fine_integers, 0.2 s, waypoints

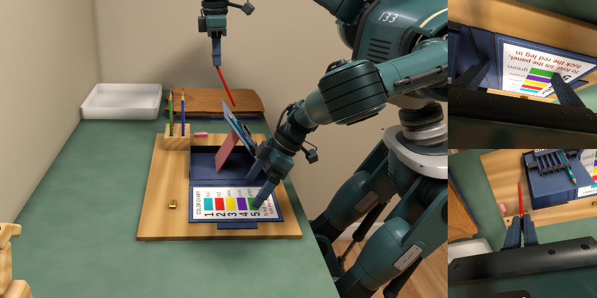R 483 -121 274, -5 -1 -100, 0 100 -1, 7. L 403 136 31, 48 0 -88, 0 100 0, 109. Base. Camera 546 1025 545, -7 -91 -42, -100 6 3
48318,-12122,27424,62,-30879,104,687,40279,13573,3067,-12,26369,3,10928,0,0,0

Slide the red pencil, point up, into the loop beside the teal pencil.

47953,-7313,27715,68,-30103,-30,0,40264,13701,2372,2,26485,16,11000,-4,-9,0
